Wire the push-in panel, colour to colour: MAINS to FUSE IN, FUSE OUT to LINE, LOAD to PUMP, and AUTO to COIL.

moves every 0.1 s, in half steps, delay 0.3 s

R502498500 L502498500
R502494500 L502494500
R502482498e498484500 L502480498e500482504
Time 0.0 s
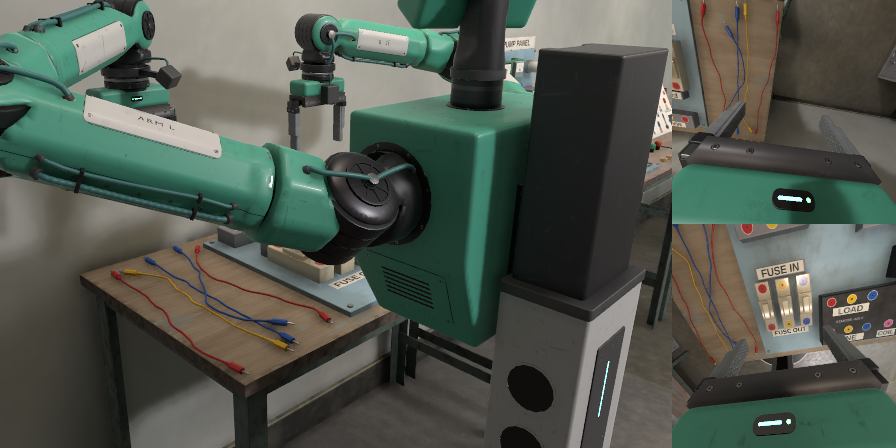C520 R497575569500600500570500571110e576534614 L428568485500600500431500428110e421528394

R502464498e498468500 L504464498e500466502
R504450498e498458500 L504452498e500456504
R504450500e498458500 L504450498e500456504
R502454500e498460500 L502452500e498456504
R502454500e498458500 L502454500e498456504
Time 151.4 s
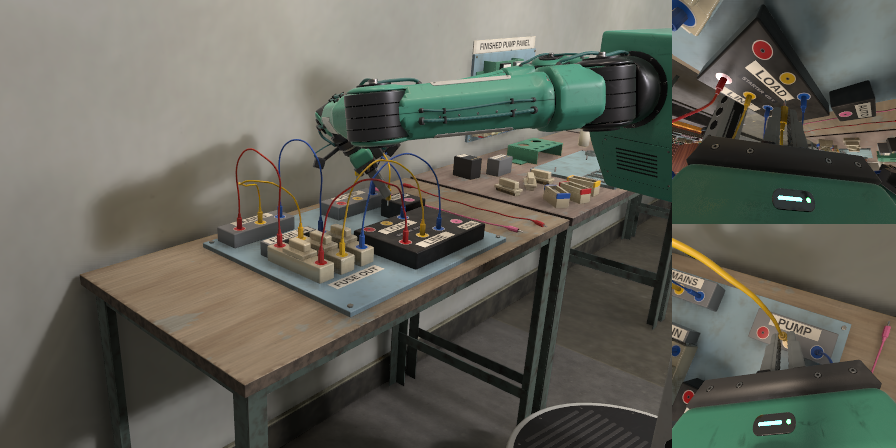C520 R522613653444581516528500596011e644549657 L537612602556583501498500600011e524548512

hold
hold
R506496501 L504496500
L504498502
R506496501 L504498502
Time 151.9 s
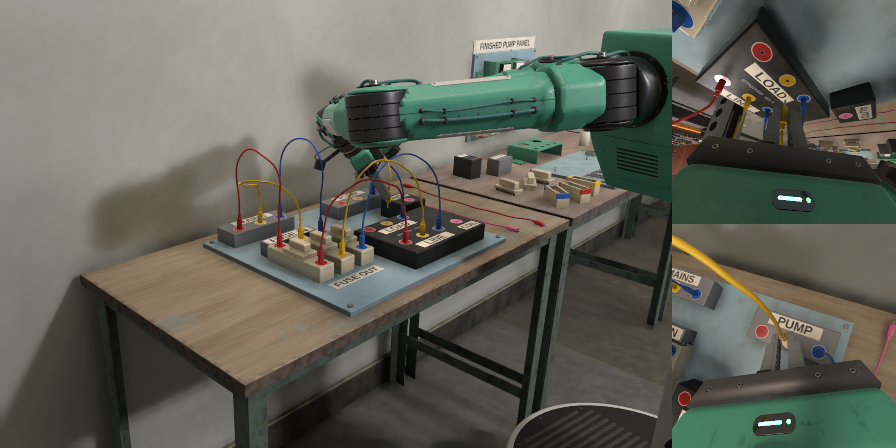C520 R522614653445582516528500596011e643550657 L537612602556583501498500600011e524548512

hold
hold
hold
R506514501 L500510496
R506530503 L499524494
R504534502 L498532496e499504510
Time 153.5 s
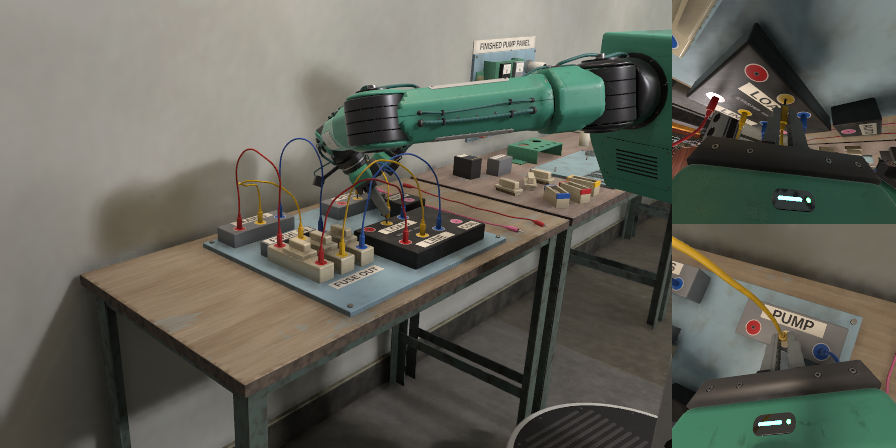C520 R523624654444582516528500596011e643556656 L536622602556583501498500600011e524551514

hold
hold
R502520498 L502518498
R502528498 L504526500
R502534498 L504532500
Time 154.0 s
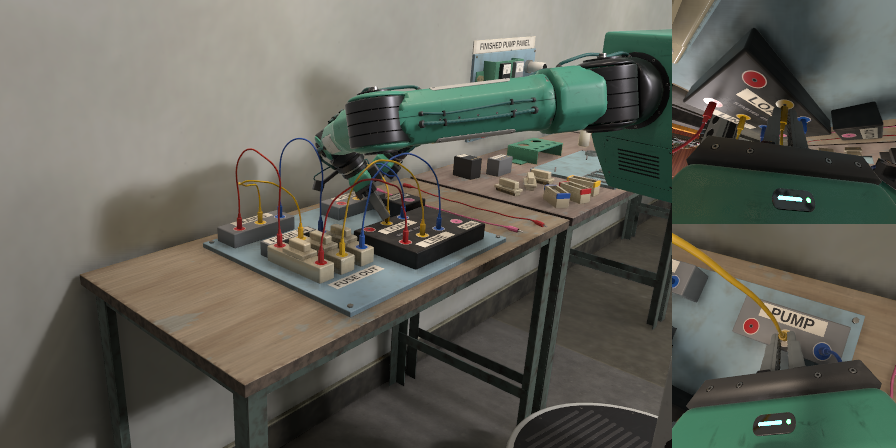C520 R523626654444581517528500596011e643558655 L536624602556583502498500600011e524552514

R502536498 L504534498
R502538498 L504536498
R504536498 L502530498
R504520498 L502514498
R504506498 L502500498
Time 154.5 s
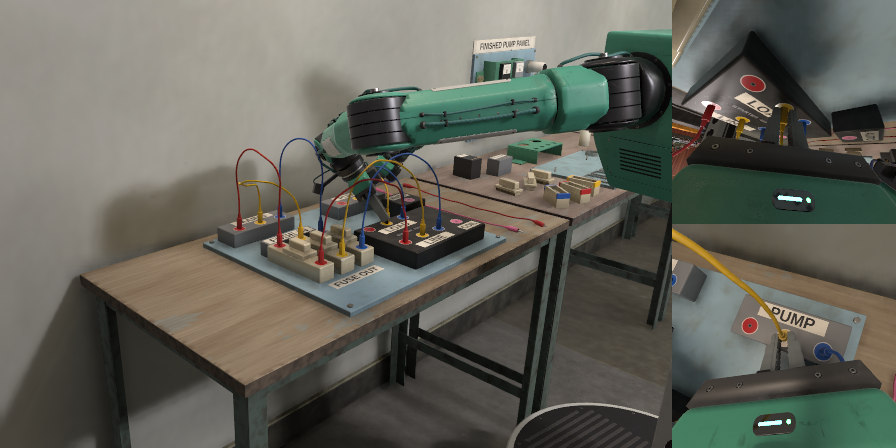C520 R523628654442580517528499596011e643559654 L536626602557582502498499600012e524553515

R504502498 L502496498
hold
hold
hold
hold
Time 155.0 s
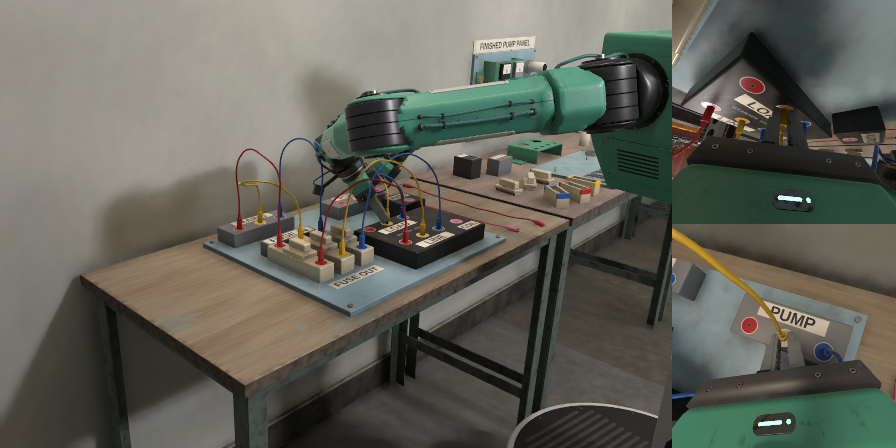C520 R523628654444581516528500596011e643559655 L536627602557582501498500600011e524553515

L502496500500500500500
hold
hold
hold
hold
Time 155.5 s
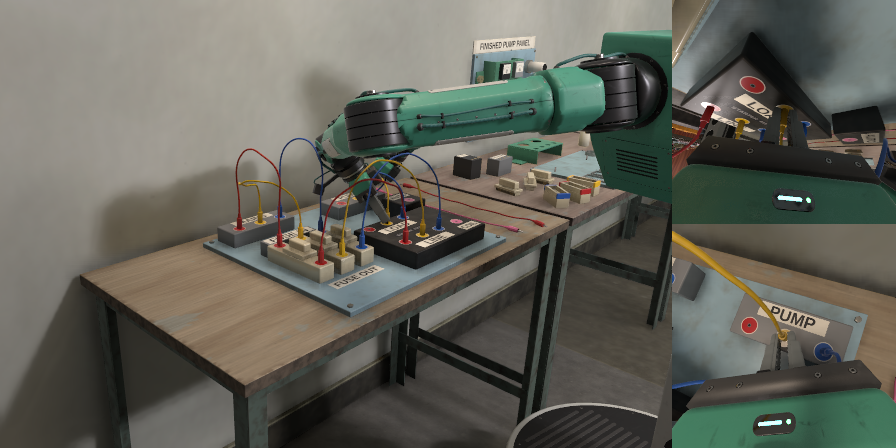C520 R523628654444581516528500596011e643558655 L536627602556583501498500600011e524553514

R504502498500500500516 L502496498500500500516
hold
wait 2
R506492499498500496500 L502494500500500504500
R508484497495500489500 L498486500501500510500
R512476497494500483500 L494478499500500516500
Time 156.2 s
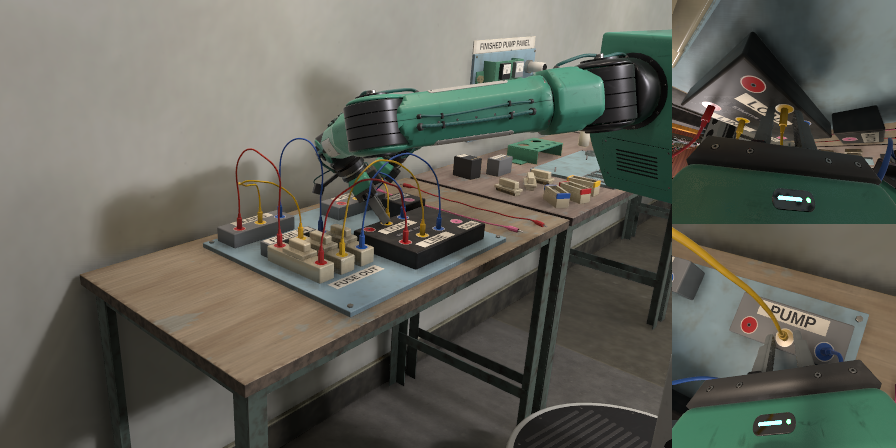C520 R523629654444581516528500596027e643559655 L536626602556583501498500600027e524553514

R514472497494500479500 L490474499500500520500
R515472495494498479500 L492472499500500520500
R515472493494498479500 L492472499500500520500
R515466495496500481500 L492468499498500516500e500482500
R508448497 L496460500499500510500e498480500
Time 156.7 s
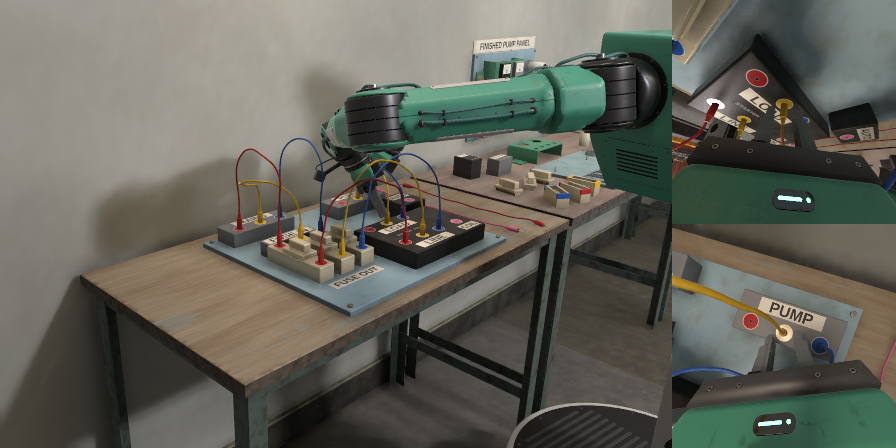C520 R525624653455589513528500596027e641556652 L534622602546589501498500600027e524550512

R506428501 L502442498e498476500
R506410501 L504416498
R504390502500504498500 L502394502500502502500
R508392503498508496500 L502394500499504508500
R514394505497510494500 L499396508499508512500
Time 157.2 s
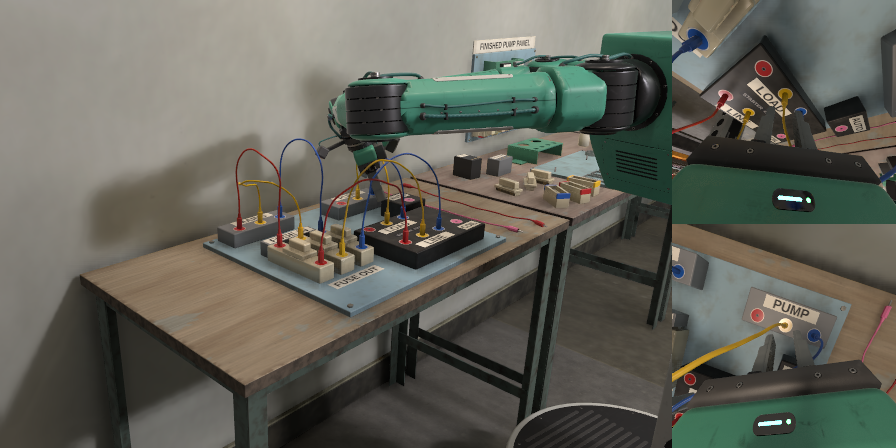C520 R526611653464593510527500596027e639549650 L533610602537593501498500600027e524545510

R521394512497510494500 L498400524501510514500
R532398517497512492500 L497408544500512516500e494462556
R548406521497514492500 L497420564500512518500
R566422523497514492500 L500434580500512518500
R588446525495514489500 L502452593502512516500
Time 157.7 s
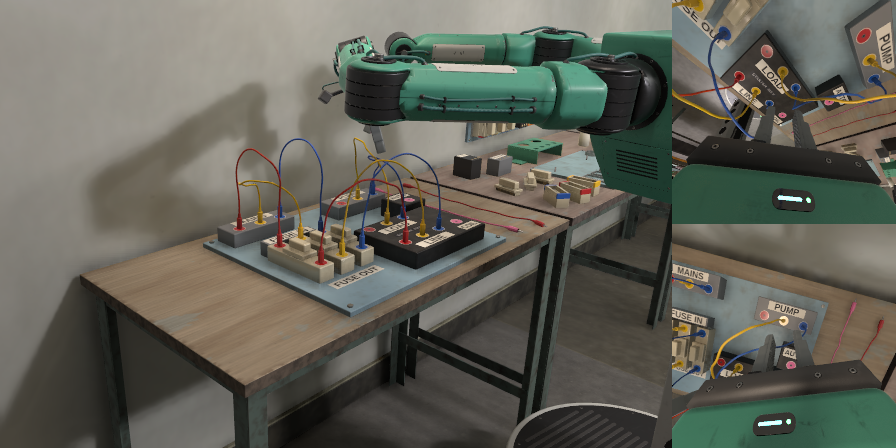C520 R529582655470595511535500594027e639533651 L532583605528596499504500600027e523538512

R602470523493514487500 L506466601502512516500
R609494517493514487500 L509482604502512516500
R611516512493514487500 L511496604504514517500e517484602
R610530505492516485500 L513510602505514515500e522490597
R608538501490516485500 L518522600505514515500e526500595
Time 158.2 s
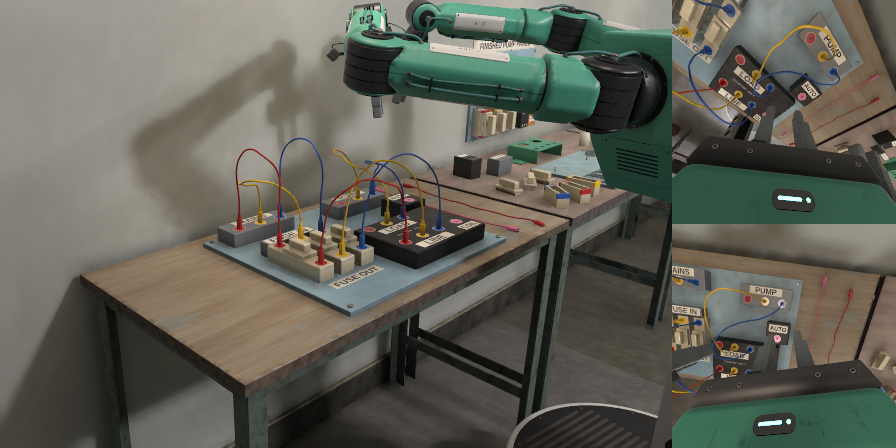C520 R550567661480597510547500588027e651521664 L532569629513599498515501599027e523529535

R607544497490516485500 L522534597504514517500e530508596
R605548495488516483500 L526542595506514517500e533510590
R604552491486516480500 L531548590507514515500
R602554487484518480500 L531556584507514515500
R600558482484518480500 L534562578507514515500
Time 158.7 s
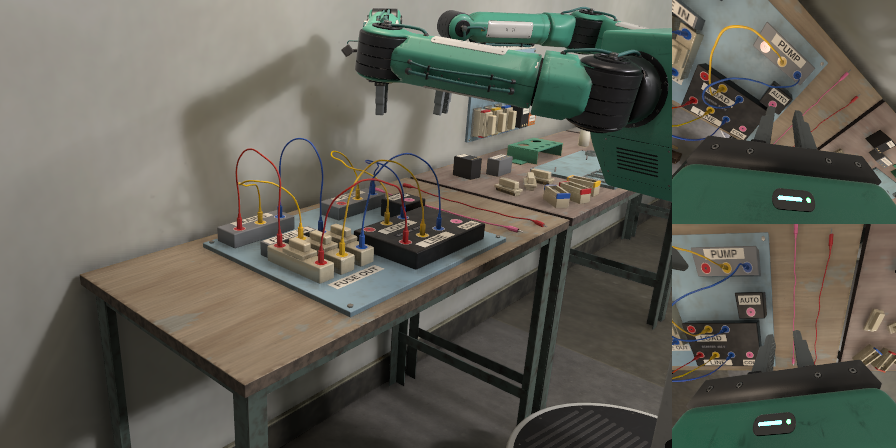C520 R578576662493600505559500581027e670522681 L535574656499600500528501596027e529527561

R599558480482518480500 L536566574507516513500
R597560478478518480500 L539570570507516513500
R593560476476518479529e552544524 L539574566507516513529e542534559
R589560473474518477500 L542576563509516513500e542532557
R582558468474518477500 L542576561509516513500
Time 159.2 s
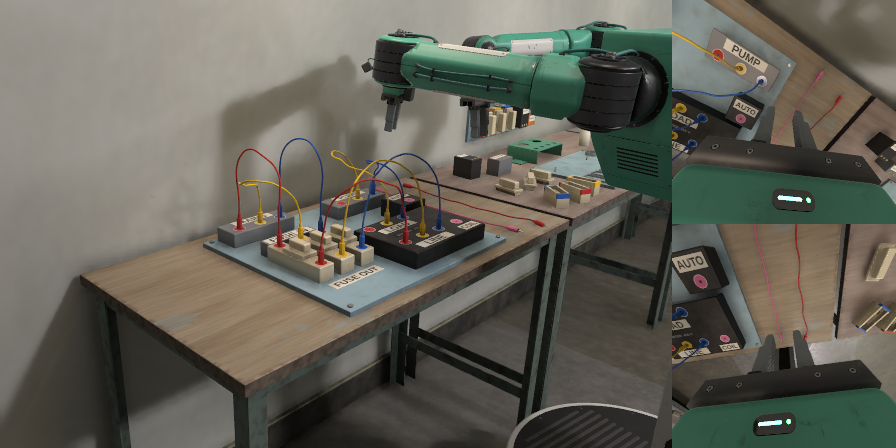C520 R604590658510599490571500570027e685531691 L544590678487599506541500591027e539533581

R574556467474518479500 L542578557509516511500
R568552467472516481500 L544574559509518511500
R562552466470516481500 L546574559509518511500
R556556466472516483500e536554502 L548572563507518511500
R552564463474514483500 L545566567507516509500
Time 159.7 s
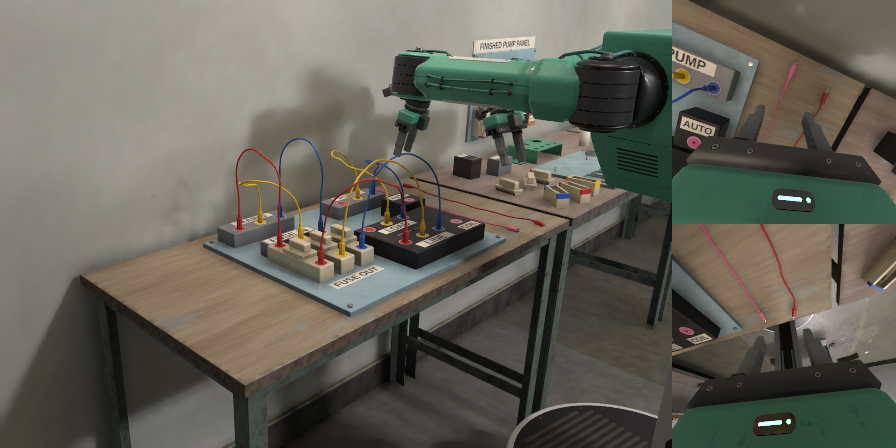C520 R626606651525590464582500557056e699543696 L554611695477596514554500584056e550542595

R542564464477510488500 L541552567507512507500
R525558474487506493500 L530534555506508505500
R511542487 L518516536
R503520492 L507504515
hold
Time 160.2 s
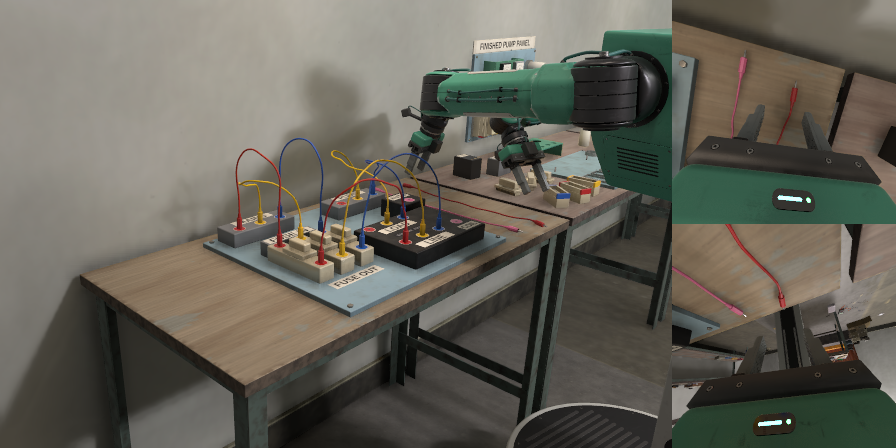C520 R639623642531574441589500547056e709559696 L566628713472593523565501576056e568554609

hold
hold
hold
hold
R496498498 L499498494
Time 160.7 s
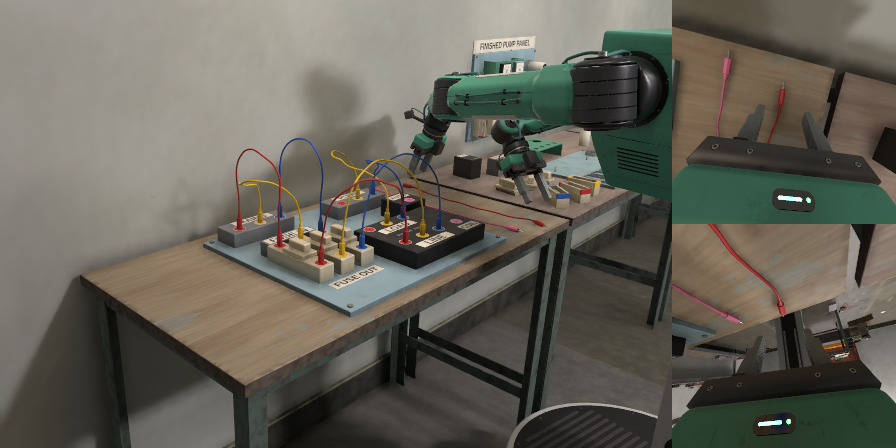C520 R640627641531574440589500546056e710562695 L568629717472593524566500575056e575556613

hold
hold
hold
R505518494500500500471 L500496496
R507536491
R509542487500498500500
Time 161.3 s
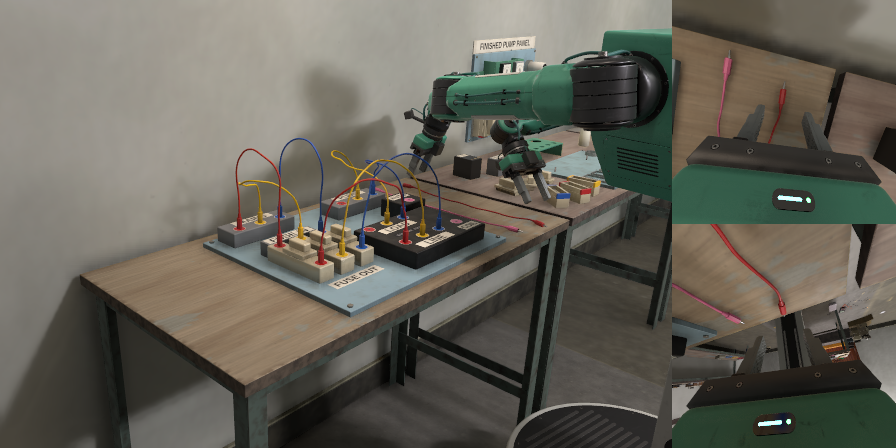C520 R640627641531574440589500546056e709562695 L567629717472593524566500575056e574556613

R509540489
R507536491e494512495
R505530494e494510495
R500526498
R500526498
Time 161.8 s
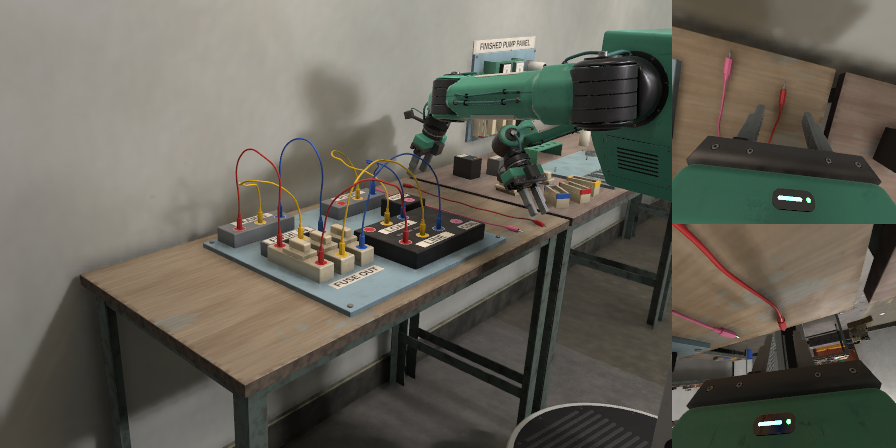C520 R642636639532574441588500547027e710567694 L567629717472593524566500575056e574556613

R500516498
hold
R500508498502500500473
hold
hold
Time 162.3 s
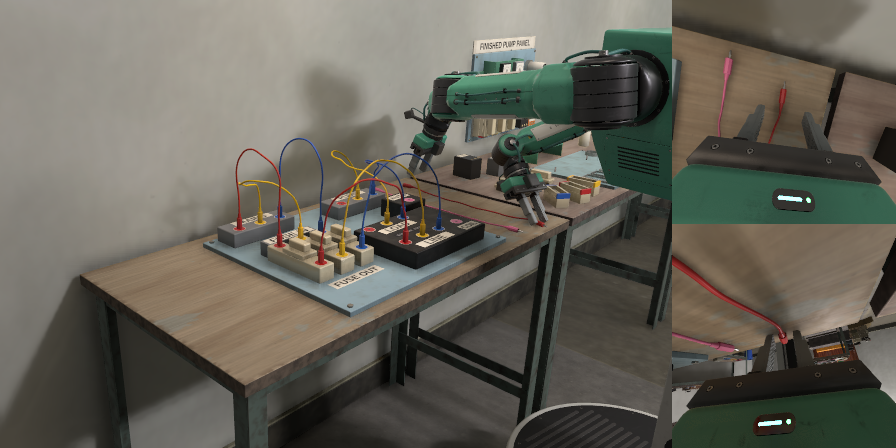C520 R642641639532574440588500547027e709569693 L567629717472593524566500575056e574556613

hold
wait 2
R502492496502500502500 L498498498506500505500
R500478498504498502500 L496496500511500511500
R498470500511496507500 L496494500516500518500e486490495
R496474502517494510500 L496492500520500522500
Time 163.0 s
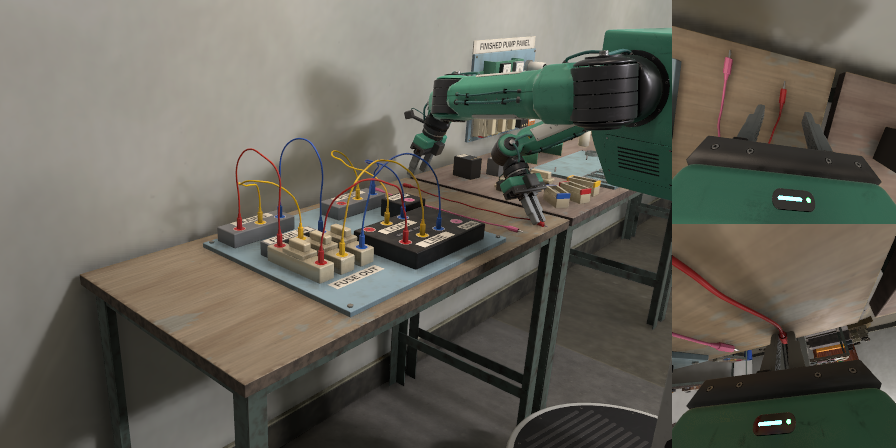C520 R642641639532574441588500547011e708569693 L567629717472593524566500575056e575556613

R496480502519492512500 L496492500522500524500
R494482503519490510500 L496494502522500522500
R491482505521492512500 L496494502522500522500
R492480503521492512500 L496494502520500522500
R494480503519492512500 L496492502520500524500
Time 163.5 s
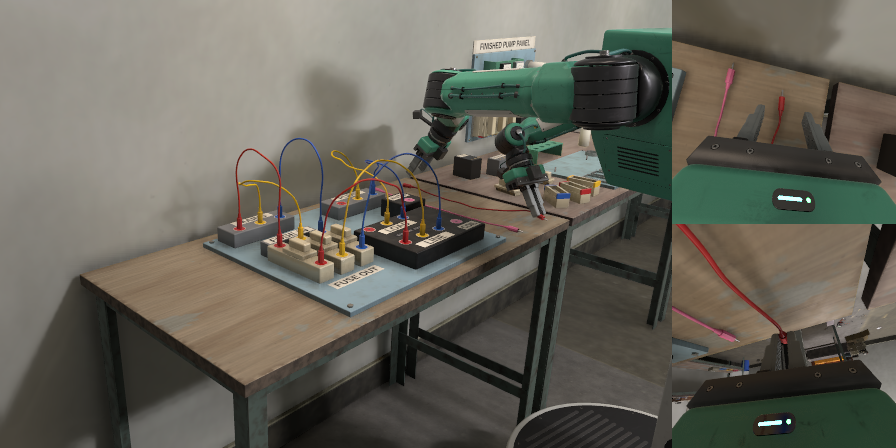C520 R641636640529582450586500551011e709564695 L566628717457582537566500575056e570553611

R494482501519492512500 L498492500520500524500
R494484501515494510500 L498494500516500520500
R494488499509496507500 L498496500513500513500e511504507
R496492500 L498496498507500507500
hold
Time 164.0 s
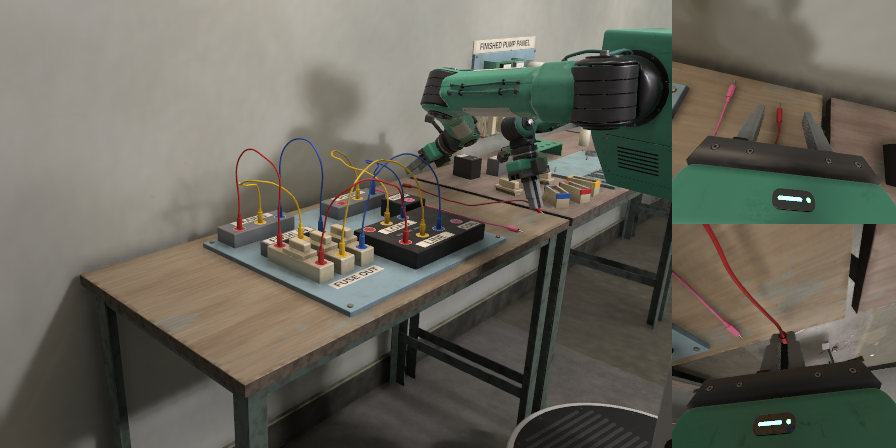C520 R639631641522592468582500558011e708557696 L565627719441563551566500575056e569553610

hold
hold
hold
L494516501500494500471
L487532505500490500500
L485540505500488500500
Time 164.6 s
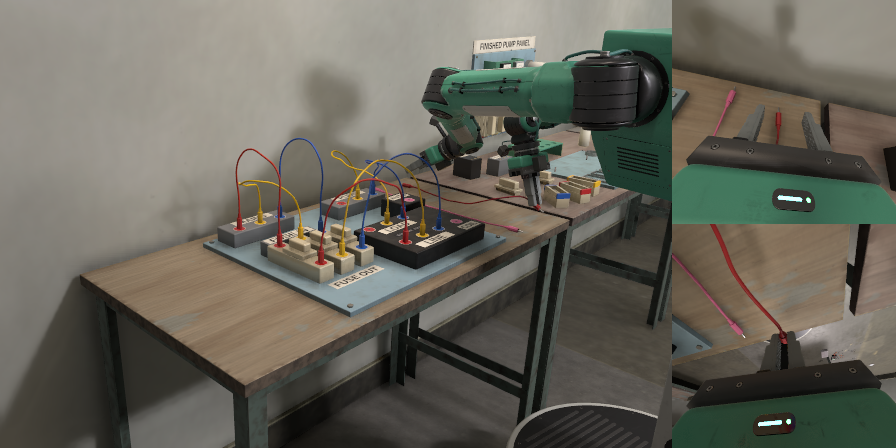C520 R638630641520594472581500559011e708555696 L565626719438556555566500575056e570553611

L485536505500488500500
L492534501500492500500
L494528499502496500500
L498524498
L500522496
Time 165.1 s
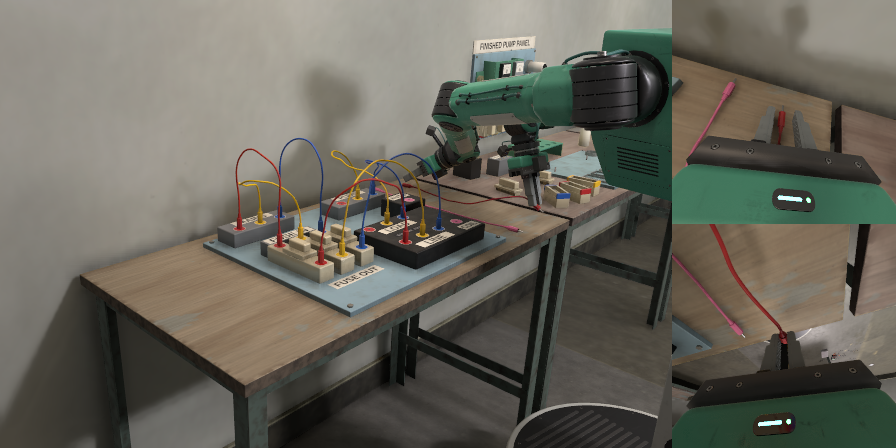C520 R638630642520594472581500559011e708555696 L562635721433556548559500581027e577561613

L500512498
hold
R500500500
L500506498498500498473
hold
